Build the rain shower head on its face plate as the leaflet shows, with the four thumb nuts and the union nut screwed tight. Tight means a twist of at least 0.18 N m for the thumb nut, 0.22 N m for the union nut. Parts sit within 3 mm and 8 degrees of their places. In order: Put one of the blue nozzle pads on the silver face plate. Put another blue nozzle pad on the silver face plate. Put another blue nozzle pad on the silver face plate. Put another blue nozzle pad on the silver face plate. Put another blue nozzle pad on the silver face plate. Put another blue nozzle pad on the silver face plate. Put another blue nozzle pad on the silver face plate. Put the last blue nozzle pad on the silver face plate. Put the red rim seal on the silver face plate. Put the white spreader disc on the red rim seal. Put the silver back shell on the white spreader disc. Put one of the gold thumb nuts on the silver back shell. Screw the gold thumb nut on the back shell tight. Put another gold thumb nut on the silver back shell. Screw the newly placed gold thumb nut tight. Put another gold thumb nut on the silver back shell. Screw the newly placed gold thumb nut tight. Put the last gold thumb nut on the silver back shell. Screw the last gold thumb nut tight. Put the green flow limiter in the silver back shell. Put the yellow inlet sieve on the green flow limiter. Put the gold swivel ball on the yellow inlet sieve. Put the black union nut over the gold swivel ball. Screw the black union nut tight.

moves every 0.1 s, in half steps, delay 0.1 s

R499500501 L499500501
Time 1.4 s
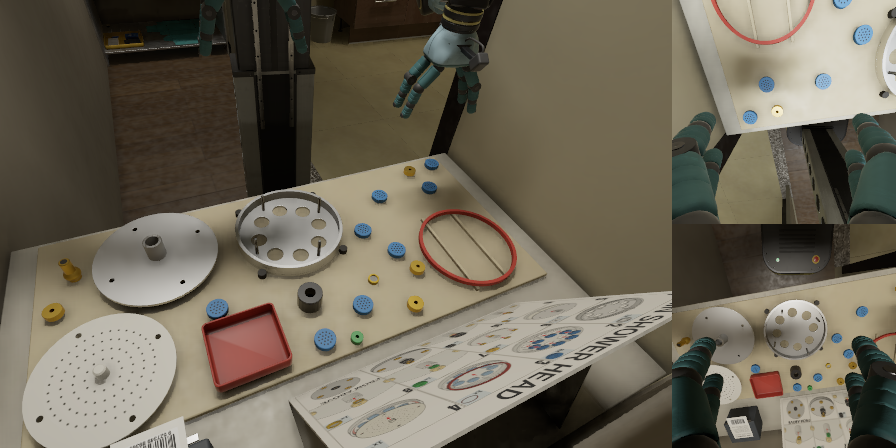C547 R475553384500600500596500526112t519434631i519566631m481566631r481434631e402517378 L553584406500600500404500474111t519566631i519434631m481434631r481566631e558555478

L489508512
Re498488496 L473520527
L453538552
R499498504499500499500 L436554572
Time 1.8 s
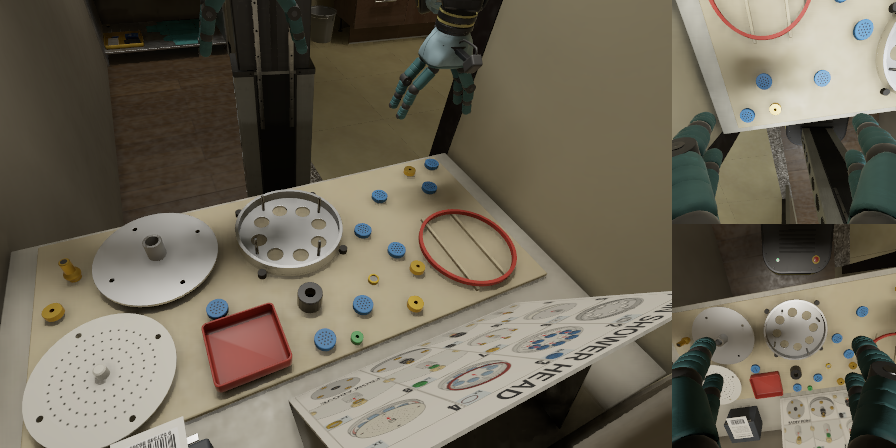C547 R475553384500600500596500526112t519434631i519566631m481566631r481434631e401517378 L550586408500600500404500474111t519566631i519434631m481434631r481566631e557555480

L429568589
L429578600
L440584610e485450610
L454588615e495440608
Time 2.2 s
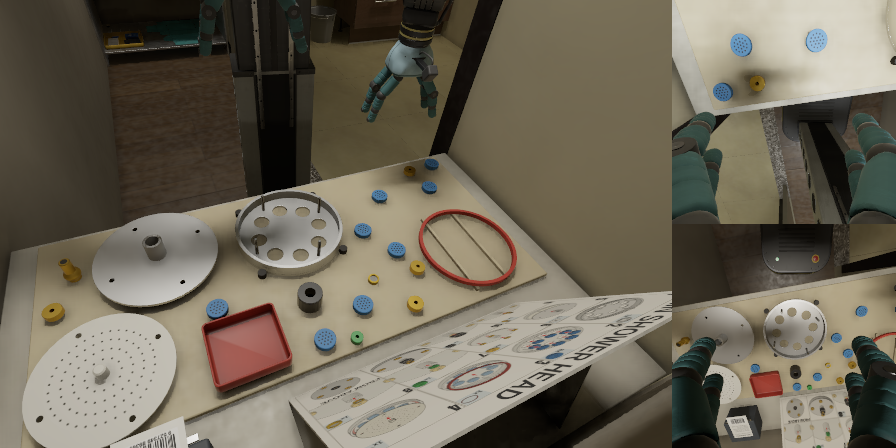C547 R475553384500600500596500526112t519434631i519566631m481566631r481434631e401516377 L539598424500600500404500474111t519566631i519434631m481434631r481566631e552551496

L472590619e502430600
L486592624e504426589
L500590626e509424577
L512590628e511428563
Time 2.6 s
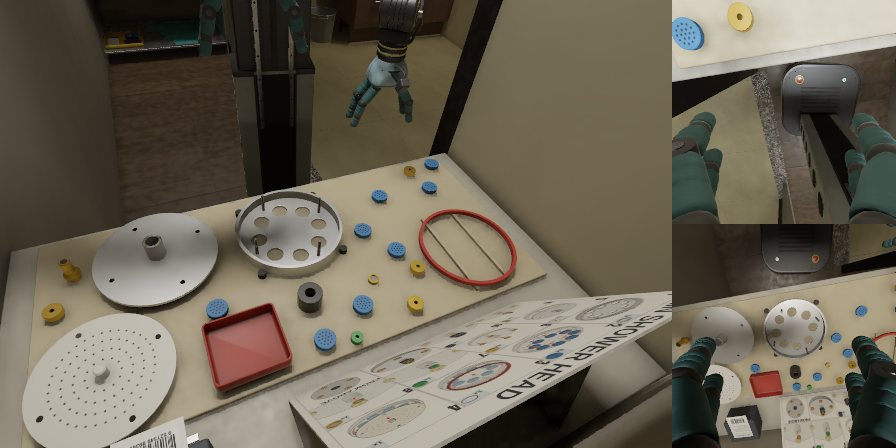C547 R475553384500600500596500526112t519434631i519566631m481566631r481434631e401516377 L534614444500600500404500474111t519566631i519434631m481434631r481566631e552540514

L522590626e511436550
L529590624e509448538
L534588624e510458528
L538586622e508470518
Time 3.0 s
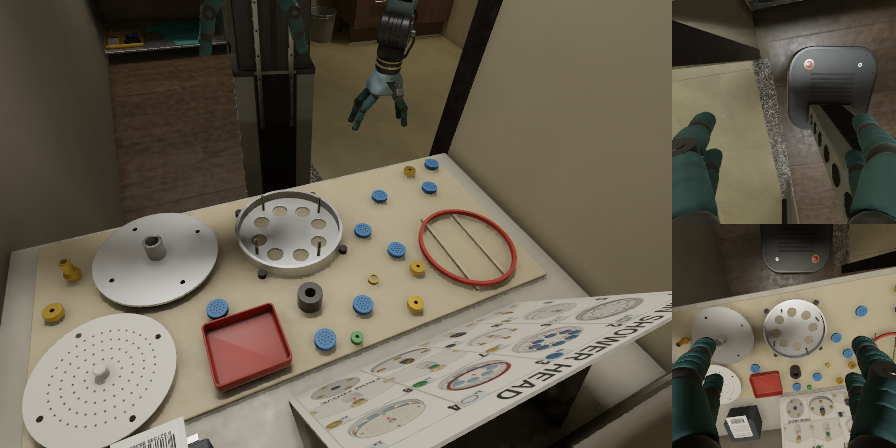C547 R475553384500600500596500526112t519434631i519566631m481566631r481434631e401516377 L538630466500600500404500474111t519566631i519434631m481434631r481566631e554529523

L539578615e506480511
L539570604e504490504
L532556585e504496501
L523542561e503502497
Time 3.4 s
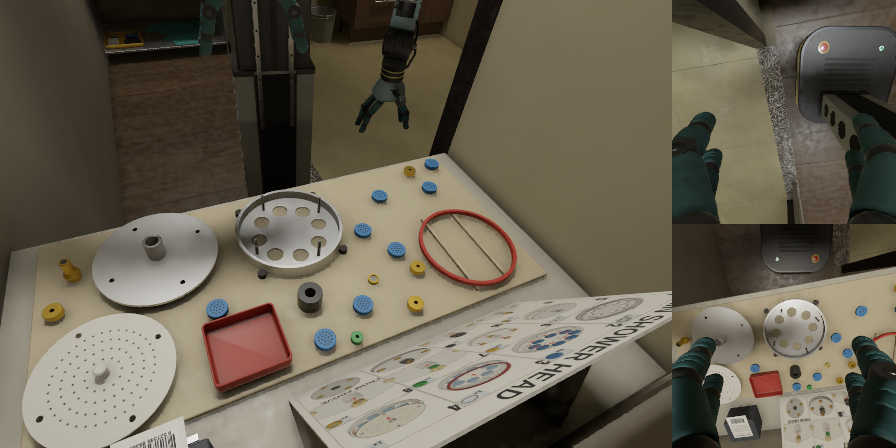C547 R475553384500600500596500526112t519434631i519566631m481566631r481434631e401516377 L545644485500600500404500474111t519566631i519434631m481434631r481566631e555525525

L515526537
hold
hold
hold
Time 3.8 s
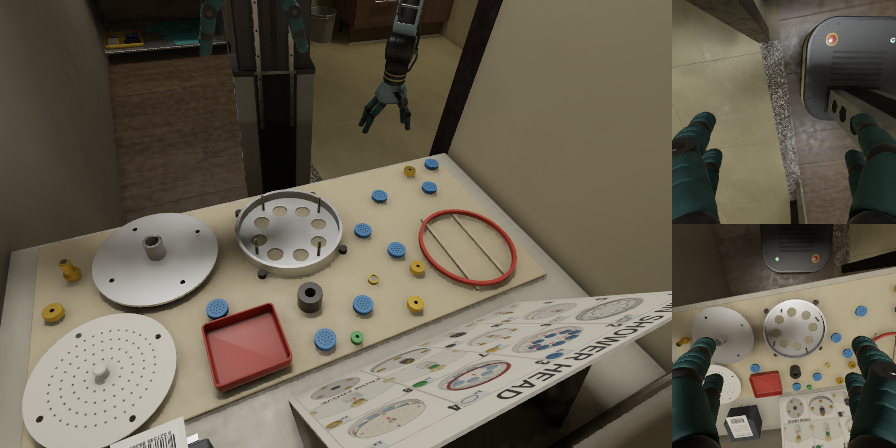C547 R475553384500600500596500526112t519434631i519566631m481566631r481434631e401516377 L548649491500600500404500474111t519566631i519434631m481434631r481566631e556525525

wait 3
R496498502
hold
hold
R499500501
hold
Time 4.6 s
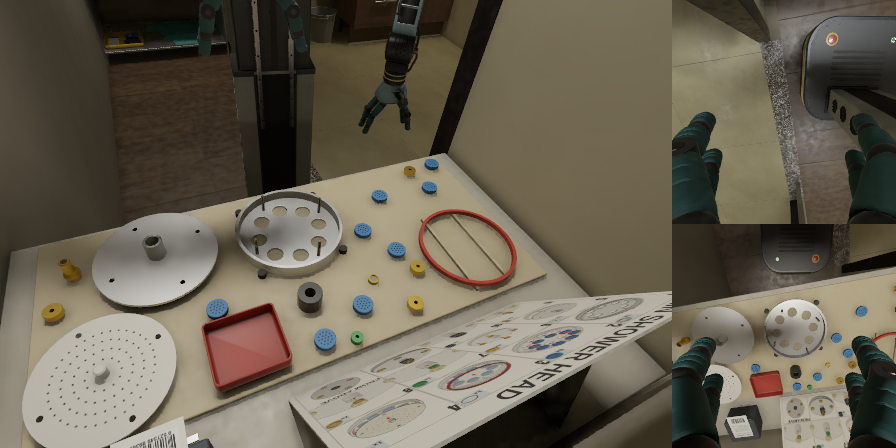C547 R475553384500600500596500526112t519434631i519566631m481566631r481434631e401516377 L548649491500600500404500474111t519566631i519434631m481434631r481566631e556525525

hold
B500501501
B501504510
B503510526
B505517543
B506523556
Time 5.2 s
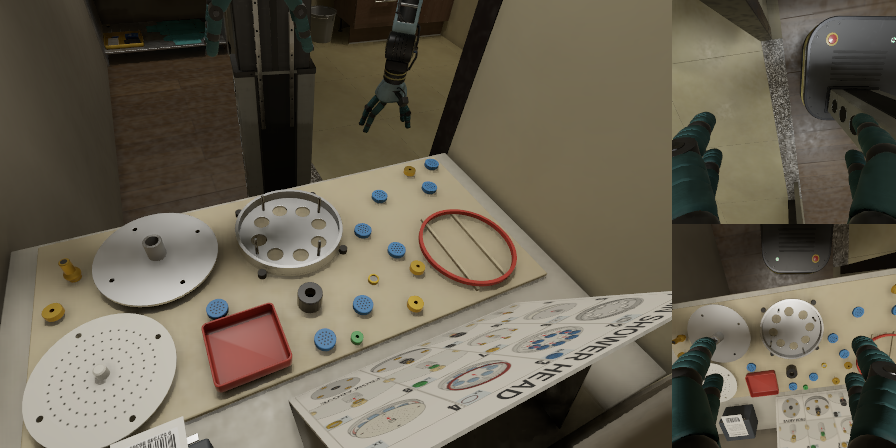C547 R479553384501600500595499530112t519434631i519566631m481566631r481434631e406516375 L548648494500600500405500470111t519566631i519434631m481434631r481566631e556525528

B507526564
B507528568
B507528567
B506525561
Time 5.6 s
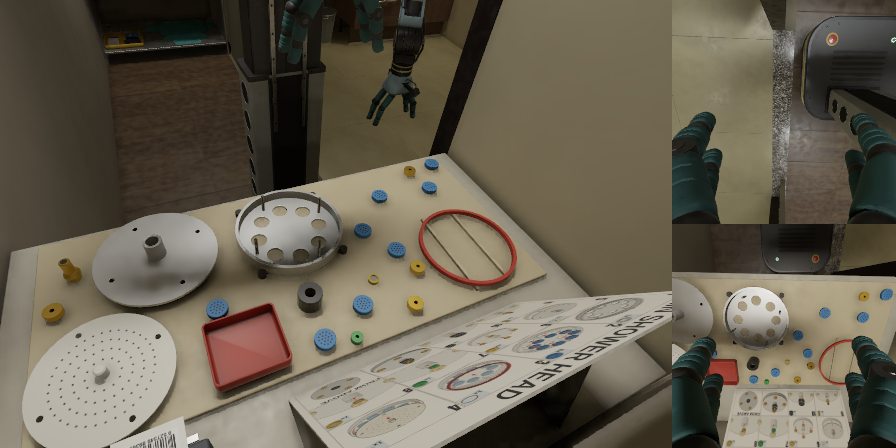C547 R507553387500600500589500546112t519434631i519566631m481566631r481434631e435516365 L555649507500600500411500454111t519566631i519434631m481434631r481566631e555525542

B505520549
B504514535
B502507518
hold
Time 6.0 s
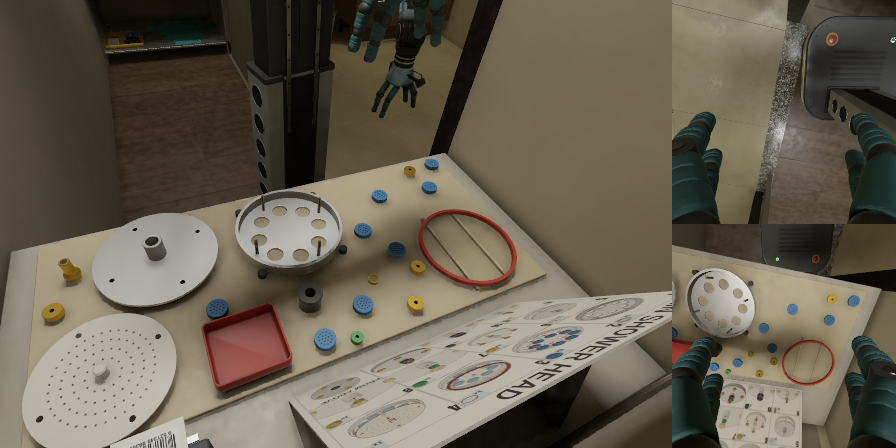C547 R528553394500600500581500559112t519434631i519566631m481566631r481434631e461516361 L557649520500600500419500441111t519566631i519434631m481434631r481566631e552525554

hold
hold
hold
hold
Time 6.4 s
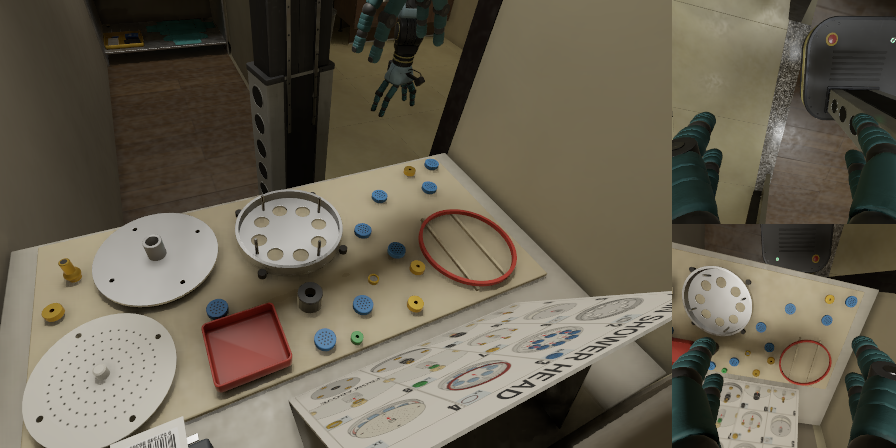C547 R528553394500600500580500560112t519434631i519566631m481566631r481434631e462516361 L557648520500600500420500440111t519566631i519434631m481434631r481566631e552525555

R519516517500488500500t500508500i500492500m500492500r500508500e523488499
R537534530500472500500t500512500i500488500m500488500r500512500e544492502
R561554549500454500500t500511500i500489500m500489500r500511500e574502513
R580564563500442500500t500511499i500490499m500490499r500510499
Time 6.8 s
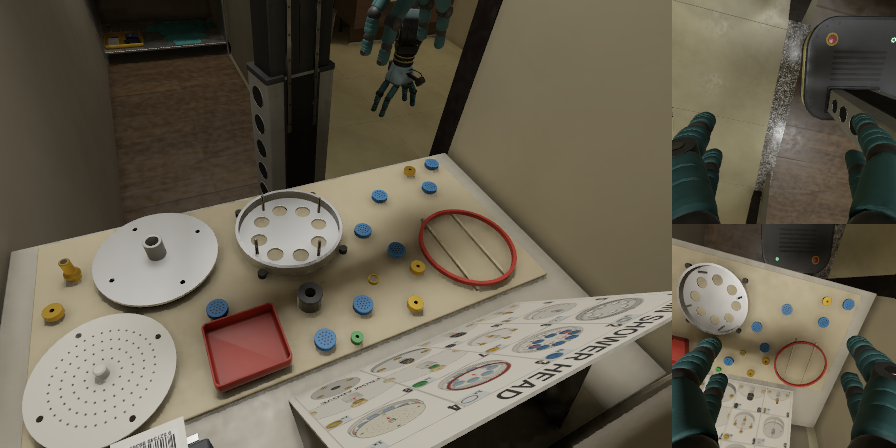C547 R531555396500600500576500565101t519442632i519559632m481559632r481441632e465515361 L557649521500600500420500440111t519566631i519434631m481434631r481566631e552525555

R595572577500434500500t500511500i500489500m500489500r500511500
R603574583499428499500t500511500i500489500m500489500r500511500
R604574585500424497500t500512500i500488500m500488500r500512500
R603574583501424496500t500512500i500489500m500489500r500511500
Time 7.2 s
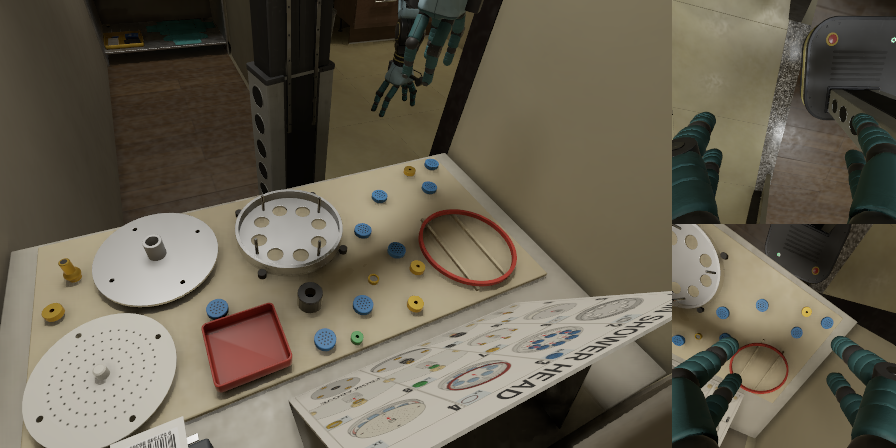C547 R547567408498600500547501588074t519456631i519546631m481546631r481454631e483518367 L557649521500600500420500440111t519566631i519434631m481434631r481566631e552525555

R594574578501430496500t500512500i500489500m500489500r500511500
R583574569501438496500t500512500i500488500m500488500r500512500e574524579
R564572554500452497500t500505500i500488500m500488500r500512500
R546568538500466497500t500505500i500495500m500495500r500505500
